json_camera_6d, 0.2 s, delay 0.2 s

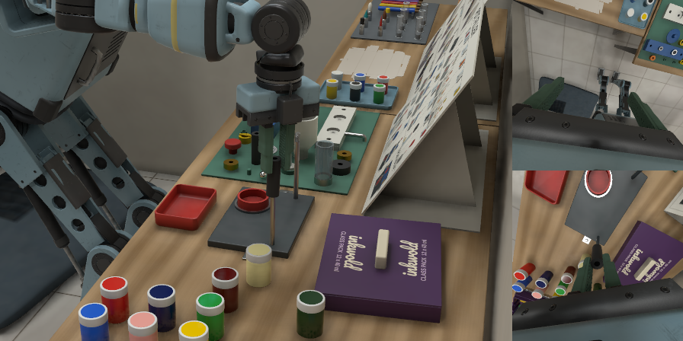R 29 -12 1252, -3 91 42, 89 -17 42, 19. L 17 -561 1900, 0 89 45, -26 43 -86, 110. Camera 703, 1 -89 -45
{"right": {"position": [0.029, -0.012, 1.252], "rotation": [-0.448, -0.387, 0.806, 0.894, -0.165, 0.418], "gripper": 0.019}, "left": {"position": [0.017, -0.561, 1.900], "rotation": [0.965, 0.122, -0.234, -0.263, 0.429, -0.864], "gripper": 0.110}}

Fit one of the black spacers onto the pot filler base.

{"right": {"position": [0.028, 0.033, 1.275], "rotation": [-0.448, -0.386, 0.806, 0.894, -0.169, 0.416], "gripper": 0.009}, "left": {"position": [0.017, -0.561, 1.900], "rotation": [0.965, 0.121, -0.232, -0.261, 0.430, -0.864], "gripper": 0.110}}
